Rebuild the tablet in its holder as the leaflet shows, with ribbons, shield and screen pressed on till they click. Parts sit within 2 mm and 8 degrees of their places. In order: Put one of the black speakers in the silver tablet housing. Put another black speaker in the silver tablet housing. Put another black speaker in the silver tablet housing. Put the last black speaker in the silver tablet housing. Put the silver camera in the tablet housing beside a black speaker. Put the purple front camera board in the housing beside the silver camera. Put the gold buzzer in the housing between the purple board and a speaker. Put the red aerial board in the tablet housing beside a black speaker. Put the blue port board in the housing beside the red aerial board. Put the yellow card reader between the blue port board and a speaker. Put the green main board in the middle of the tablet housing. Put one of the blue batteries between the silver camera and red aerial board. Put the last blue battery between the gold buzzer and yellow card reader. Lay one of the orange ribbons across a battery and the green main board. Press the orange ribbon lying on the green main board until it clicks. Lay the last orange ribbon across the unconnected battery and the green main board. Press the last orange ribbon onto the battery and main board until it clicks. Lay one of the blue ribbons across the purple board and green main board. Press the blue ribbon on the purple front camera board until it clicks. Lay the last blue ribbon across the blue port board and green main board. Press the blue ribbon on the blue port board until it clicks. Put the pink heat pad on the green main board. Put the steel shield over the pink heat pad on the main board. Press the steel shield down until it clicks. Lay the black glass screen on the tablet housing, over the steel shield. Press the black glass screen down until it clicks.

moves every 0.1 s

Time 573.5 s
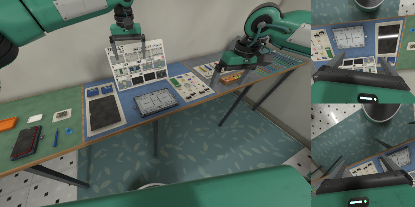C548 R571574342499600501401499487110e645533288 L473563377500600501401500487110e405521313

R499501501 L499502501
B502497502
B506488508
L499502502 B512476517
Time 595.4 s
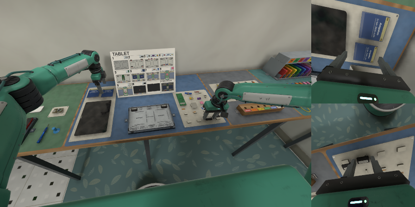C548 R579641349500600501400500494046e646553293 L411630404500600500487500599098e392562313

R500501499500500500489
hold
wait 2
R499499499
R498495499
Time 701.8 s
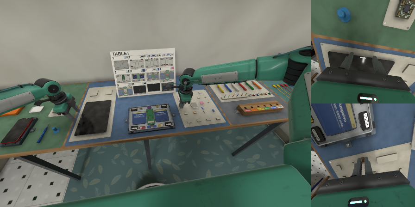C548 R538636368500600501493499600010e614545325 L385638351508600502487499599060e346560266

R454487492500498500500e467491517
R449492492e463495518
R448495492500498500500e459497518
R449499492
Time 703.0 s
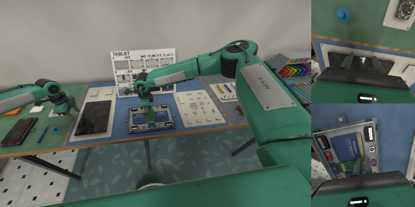C548 R485638361500600501488499599010e569547340 L385638351509600502487499599060e347560266

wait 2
L501500499
hold
R502502499
R502504499
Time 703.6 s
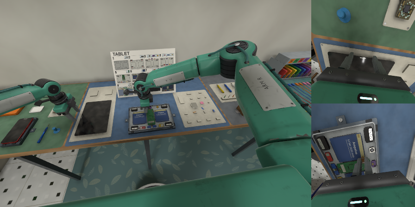C548 R485639361500600501487499599010e568548340 L385638351509600502487499599060e347560266

R502505500
R501504500
hold
hold
hold
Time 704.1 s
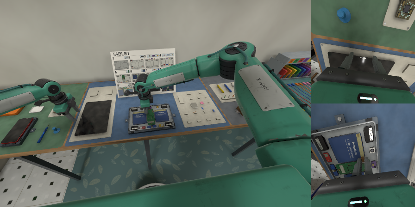C548 R485640361500600501488499599010e568549340 L385638351509600502487499599060e347560266

R501501499500500500503
hold
hold
R501498500
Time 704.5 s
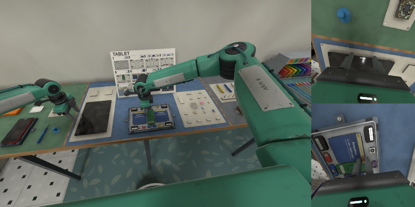C548 R485640361500600501487499599013e568549340 L385638351509600502487499599060e347560266

R501497500500500500487
R501498499
hold
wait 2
R501502499
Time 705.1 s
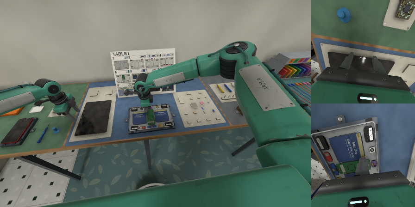C548 R485639361500600501488500599000e568548340 L385638351509600502487499599060e347560266

R501503499
R501504499
R501505500
R501506500
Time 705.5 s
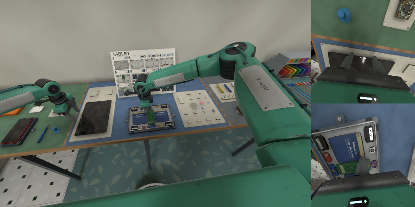C548 R485640361500600501488499599000e568549340 L385638351509600502487499599060e347560266

R501506500
R501506499
hold
hold
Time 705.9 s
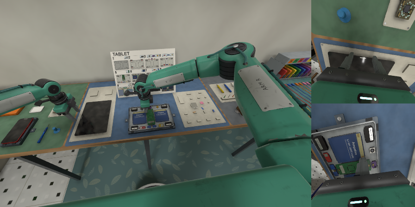C548 R485640361500600501488499599000e568549340 L385638351509600502487499599060e347560266

R501503499
R501500499
R501495499
R503488500
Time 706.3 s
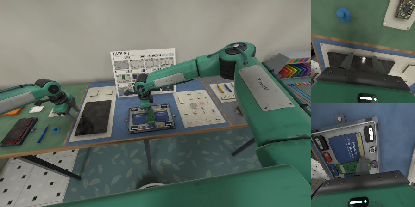C548 R485639360500600500488500599000e568548340 L385638351509600502487499599060e347560265

R514483500
R528482500
R543485502
R552489502e547488489
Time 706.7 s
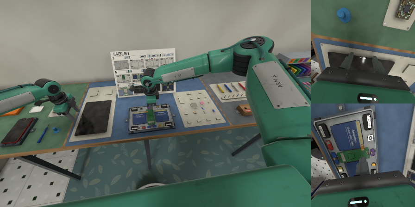C548 R496632361500600501487499599000e580544338 L385638351509600502487499599060e347560266

R556493502e549490486
R556496502499499500500e549495484
R556499502e548498482
R557501502e546500480
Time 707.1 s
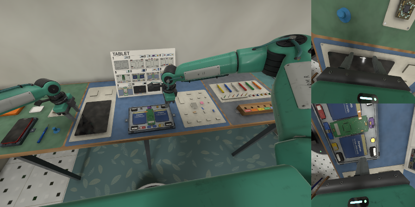C548 R520630362500600500487500599000e601541331 L385638351509600502487499599060e346560266

R556503502e544501478
R555505502e541503477
R555507502500499500500e540505475
R554510502e536506475
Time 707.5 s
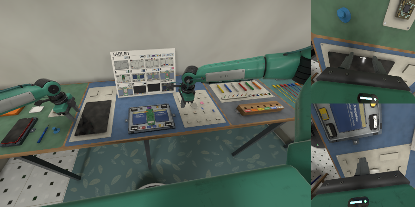C548 R544632363499600500486500599000e619542321 L385638351509600502487499599060e346560266

R548513502
R538513502
R525513501
R515510500
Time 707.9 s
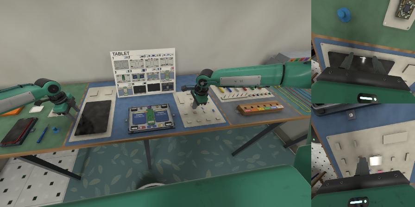C548 R560637364499600500486500599000e629546313 L385638351508600502487499599060e346560266

R507505500
R502502499
hold
hold
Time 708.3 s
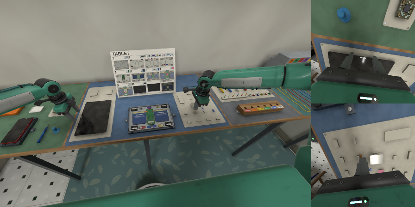C548 R562638364500600500486500599000e630546312 L385638351508600502487499599060e346560266

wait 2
R500502499
R500505500
R499509500501499500500
R499512499
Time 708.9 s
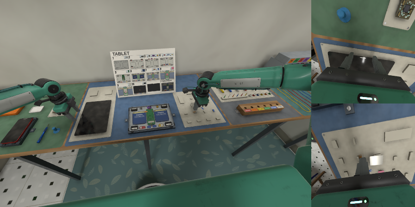C548 R562640365500600501485499599000e630547313 L385638351508600502487499599060e346560266

R500511498
R501508499
R500506499
R499505500
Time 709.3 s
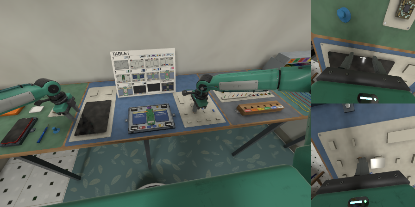C548 R562643364500600501485499599000e629549314 L385638351508600502487499599060e346560266

R494503501
R489502502
R486502503e488497510
R487502503500501500500
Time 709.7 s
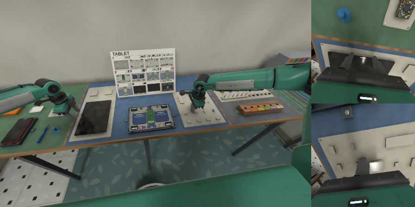C548 R558644365500600501485499599000e626548316 L385638351508600502487499599060e346560266

R492502502
hold
R500499499
R501495499500500500518
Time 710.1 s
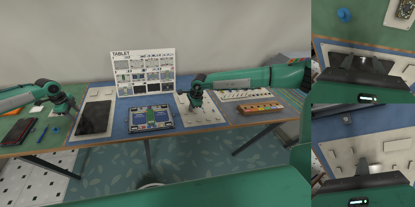C548 R556643366500600500486500599000e624548318 L385638351508600502487499599060e346560266

R501490498
R501486496
R502489494
R502494494
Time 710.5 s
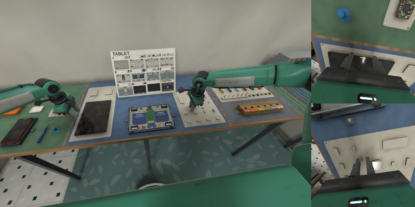C548 R556639365500600501486500599018e626546316 L385638351508600502487499599060e346560266

R501498496
hold
hold
hold
R501499499501500500496
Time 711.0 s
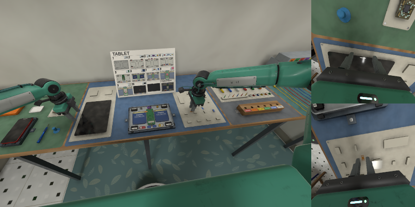C548 R557638364500600500486500599018e627546315 L385638351508600502487499599060e346560266

R501497498
R501500498
R501503499
hold
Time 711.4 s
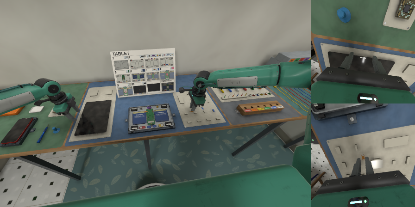C548 R557638364500600501486499599014e627546315 L385638351508600502487499599060e346560266

R500502499
R500501499
hold
R500502499
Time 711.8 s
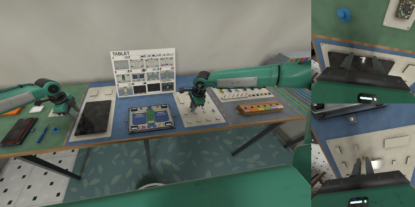C548 R557638364500600501486499599014e627546315 L385638351508600502487499599060e346560266

R500508499500500501500
R501514499
R501514500
R500511500
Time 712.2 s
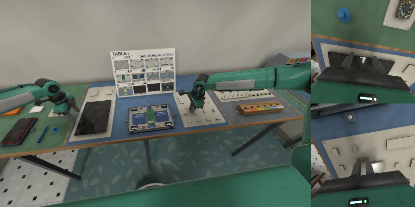C548 R557643364499600501486499599014e627548316 L385638351508600502487499599060e346560266

R500508499
R500505499
hold
R500504499499500500500
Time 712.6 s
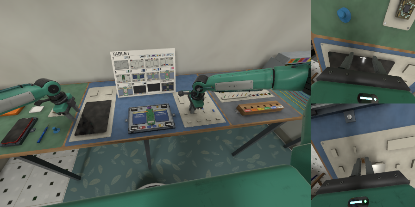C548 R557644364500600501486499599014e626549316 L385638351508600502487499599060e346560266

R500504499499500500495
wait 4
R501503498
R501502498
hold
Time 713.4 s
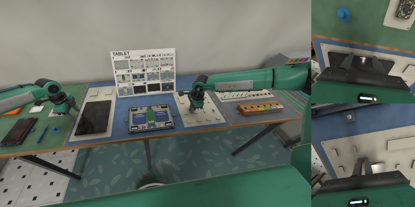C548 R557644364500600500486499599010e626549316 L385638351509600502487499599060e346560266

hold
R500501499
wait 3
R500499499
R500495499
R498489499e500491499
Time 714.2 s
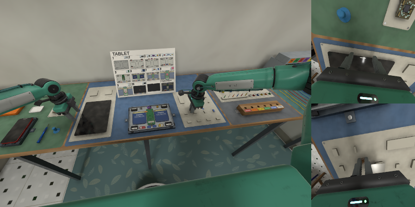C548 R557642364499600500486500599010e626548316 L385638351508600502487499599060e346560266

R489484499
R477481499
R463483498
R454487498
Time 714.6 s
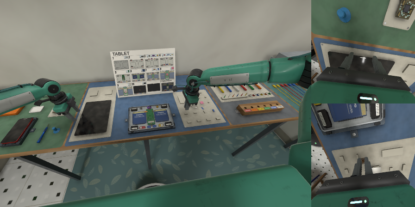C548 R545635363499600500486500599010e621544320 L385638351508600502487499599060e346560266

R449492498500501500500e463494524
R449496498e460493523
R448499498
R449501498
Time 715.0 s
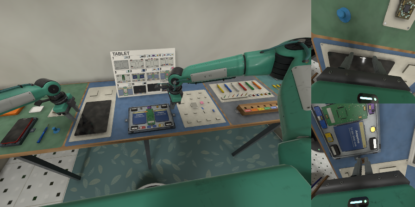C548 R522633363500600500487500599010e604542330 L385638351508600502487499599060e346560266

R449503498
R450505498
R457509498
R465511498e467505509
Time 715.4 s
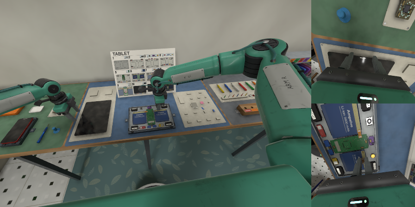C548 R502636362500600500487500599010e586545337 L385638351509600502487499599060e347560266

R476510498501501501500
R486507498
R494505499
hold
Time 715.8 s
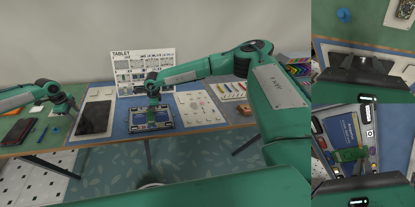C548 R496638362499600500488500599010e579546339 L385638351509600502487499599060e347560266

hold
hold
R502502499
R502504500
R502504500
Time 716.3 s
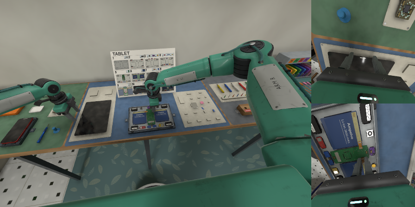C548 R497639362499600501488499599010e579547339 L385638351509600502487499599060e346560266

R502503499
hold
R501502499
hold
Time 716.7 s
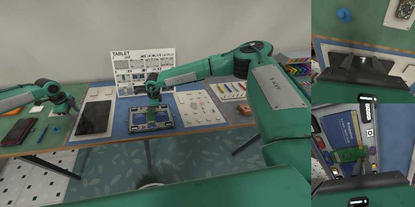C548 R497640362499600501488499599010e579547339 L385638351509600502487499599060e347560266

R501501499500500500503
hold
hold
R500499499
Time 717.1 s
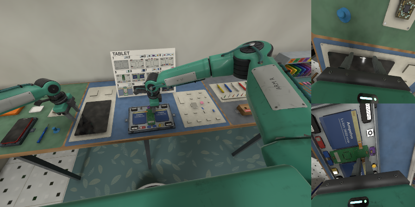C548 R497640362499600500488499599013e579547339 L385638351509600502487499599060e347560266

R501497500500500500487
R502498500
R503500500
R503501499
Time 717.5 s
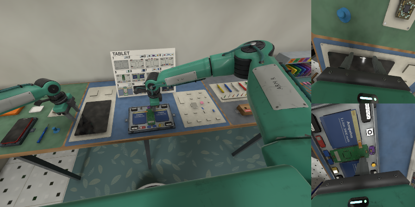C548 R497639362499600500488500599000e580547338 L385638351509600502487499599060e347560266

hold
R501501499
R500503500
R500505499
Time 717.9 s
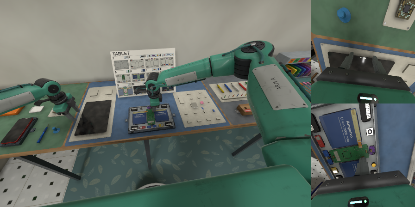C548 R498640363499600500488499599000e580547338 L385638351509600502487499599060e347560266

R501505499
R501505499
R501506499
R501506499
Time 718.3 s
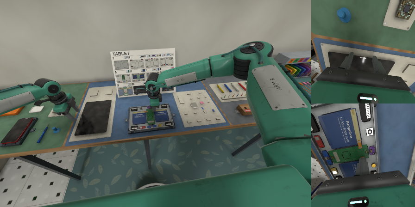C548 R497640363499600501488499599000e580548339 L385638351509600502487499599060e346560266

hold
hold
R501503499
R501500499
R501495499
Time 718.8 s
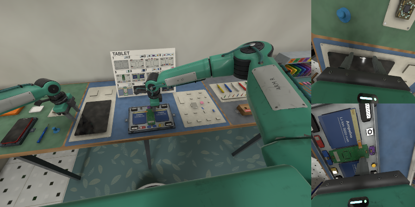C548 R498640362499600500488500599000e580548339 L385638351509600502487499599060e347560266

R503489499
R512484500500505500500
R524482502500510500500
R537485503500516500500
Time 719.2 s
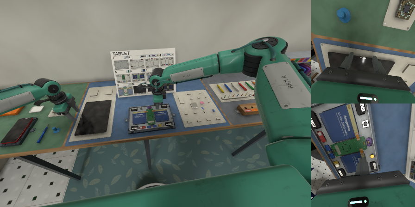C548 R503634363499600500495500600000e585544337 L385638351509600502487499599060e347560266

R546489503500521500518e538488487
R550492504500524500500e541489484
R551495504500524500500e540495483
R551498504500523500500e538498482
